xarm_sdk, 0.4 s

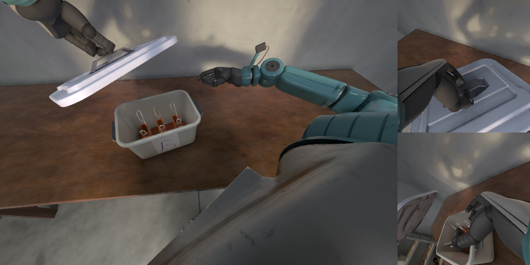R 470 -314 230, 18 98 -3, 93 -18 -31, 32, tips 16 14 109, 15 79 109, 6 44 74. L 548 -103 347, -17 -55 -82, -90 -24 35, 11, tips 18 -29 107, 18 -64 109, 6 -45 63. Base. Head -40 54. Camera 171 -47 491, 44 -38 -81, -65 -76 0
right.set_servo_cartesian([469.9, -314.1, 229.7, -95.9, -71.9, -4.9])
right.set_gripper_position(285)
right.move_thumb(15.9, 14.3, 108.7)
right.move_index(15.5, 79.4, 109.1)
right.move_middle(6.3, 43.6, 74.1)
left.set_servo_cartesian([548.5, -103.1, 346.6, 156.6, -26.9, -64.0])
left.set_gripper_position(94)
left.move_thumb(17.6, -28.8, 106.6)
left.move_index(17.8, -64.2, 108.6)
left.move_middle(6.3, -44.7, 62.9)
base.move(0.0, 0.0, 0.0)
head.move(-40.4, 54.3)

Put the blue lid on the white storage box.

right.set_servo_cartesian([457.3, -343.2, 154.7, -153.8, -79.0, 45.7])
right.set_gripper_position(286)
right.move_thumb(15.9, 14.3, 108.6)
right.move_index(15.9, 79.5, 109.8)
right.move_middle(6.3, 43.6, 74.2)
left.set_servo_cartesian([542.4, -112.1, 329.0, 167.2, -23.0, -82.0])
left.set_gripper_position(0)
left.move_thumb(18.0, -32.2, 103.9)
left.move_index(19.0, -56.5, 105.1)
left.move_middle(6.3, -44.8, 62.9)
base.move(-0.1, -0.1, 0.0)
